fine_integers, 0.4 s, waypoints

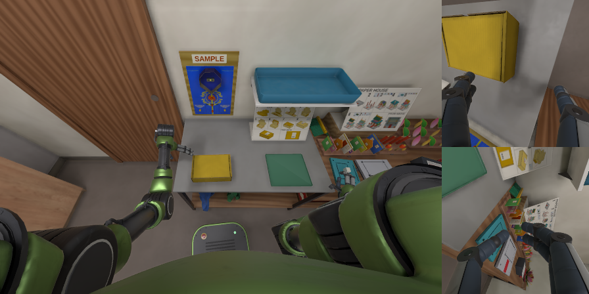R 327 -684 970, 82 -47 -34, 29 -17 94, 20, tips 0 -19 145, 12 18 147, -12 18 147. L 578 196 923, -3 -39 -92, 6 92 -39, 126, tips 0 75 145, 12 -74 147, -12 -74 146. Base. Head -6 57. Camera 103 -5 1725, 54 -6 -84, -10 -99 0
32682,-68355,96990,17155,9946,7006,2005,0,-1889,14544,1151,1811,14666,-1152,1840,14674,57803,19579,92285,-1047,-30597,6214,12610,0,7511,14528,1152,-7402,14679,-1151,-7388,14649,0,0,0,-1003,10001

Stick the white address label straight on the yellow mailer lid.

32679,-68381,96864,17154,10014,7046,2070,0,-1950,14563,1151,1838,14666,-1152,1868,14690,57754,19492,92286,-1049,-30604,6182,12610,0,7467,14534,1152,-7393,14686,-1151,-7379,14656,-373,-3628,0,-978,9999
